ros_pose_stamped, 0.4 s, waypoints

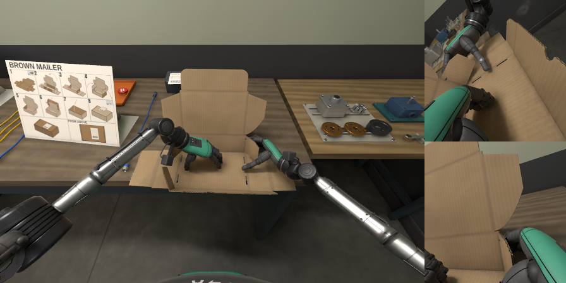R 509 -122 36, 20 82 -53, 97 -12 20, 96, tips 15 -12 122, 19 109 123, 4 106 125, -13 107 122, -28 104 102. L 462 32 16, 1 -3 -100, -9 100 -3, 96, tips 15 10 123, 21 -106 124, 4 -106 126, -12 -107 121, -28 -104 102. Base. Head 0 46. Camera 92 -2 552, 68 0 -74, 0 -100 0
right_pose: {position: {x: 0.5087, y: -0.1225, z: 0.0365}, orientation: {x: -0.623, y: -0.616, z: -0.413, w: 0.251}}
right_gripper: {position: 0.0960}
right_thumb: {thumb_x: 0.0153, thumb_y: -0.0124, thumb_z: 0.1225}
right_index: {index_x: 0.0186, index_y: 0.1092, index_z: 0.1227}
right_middle: {middle_x: 0.0040, middle_y: 0.1060, middle_z: 0.1253}
right_ring: {ring_x: -0.0125, ring_y: 0.1067, ring_z: 0.1216}
right_little: {little_x: -0.0281, little_y: 0.1044, little_z: 0.1022}
left_pose: {position: {x: 0.4618, y: 0.0317, z: 0.0156}, orientation: {x: -0.047, y: 0.999, z: -0.014, w: 0.004}}
left_gripper: {position: 0.0960}
left_thumb: {thumb_x: 0.0149, thumb_y: 0.0102, thumb_z: 0.1228}
left_index: {index_x: 0.0210, index_y: -0.1060, index_z: 0.1237}
left_middle: {middle_x: 0.0039, middle_y: -0.1058, middle_z: 0.1256}
left_ring: {ring_x: -0.0121, ring_y: -0.1066, ring_z: 0.1214}
left_little: {little_x: -0.0281, little_y: -0.1044, little_z: 0.1022}
base: {forward: 0.0000, left: 0.0000, turn_left: 0.000}
head: {pan: -0.001, tilt: 0.799}

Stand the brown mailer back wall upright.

right_pose: {position: {x: 0.4987, y: -0.1145, z: 0.0209}, orientation: {x: -0.561, y: -0.653, z: -0.469, w: 0.198}}
right_thumb: {thumb_x: 0.0158, thumb_y: -0.0126, thumb_z: 0.1224}
right_index: {index_x: 0.0223, index_y: 0.1033, index_z: 0.1252}
right_middle: {middle_x: 0.0040, middle_y: 0.1061, middle_z: 0.1253}
right_ring: {ring_x: -0.0126, ring_y: 0.1067, ring_z: 0.1216}
right_little: {little_x: -0.0282, little_y: 0.1043, little_z: 0.1022}
left_pose: {position: {x: 0.4609, y: 0.0327, z: 0.0059}, orientation: {x: -0.051, y: 0.999, z: 0.001, w: -0.004}}
left_thumb: {thumb_x: 0.0160, thumb_y: 0.0082, thumb_z: 0.1228}
left_index: {index_x: 0.0210, index_y: -0.1059, index_z: 0.1238}
left_middle: {middle_x: 0.0013, middle_y: -0.1116, middle_z: 0.1257}
base: {forward: 0.0000, left: 0.0001, turn_left: 0.000}
